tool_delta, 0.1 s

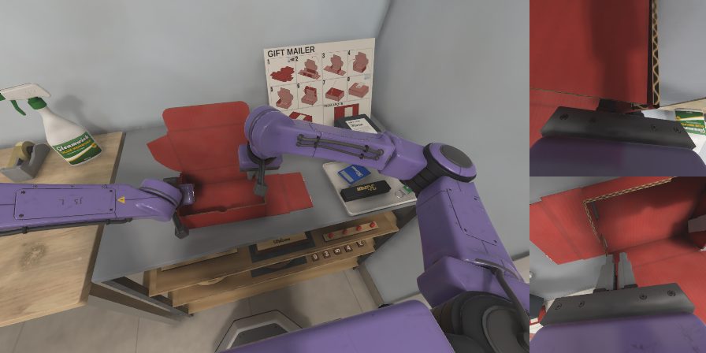R -31 444 371, -19 93 30, -97 -14 -20, 10. L -237 517 356, -11 77 63, -98 0 -18, 13. Base. Head -12 51. Camera 548, 0 78 63, 100 0 0

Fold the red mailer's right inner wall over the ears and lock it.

R494437484479500509497 L502500502500499500491 E501500
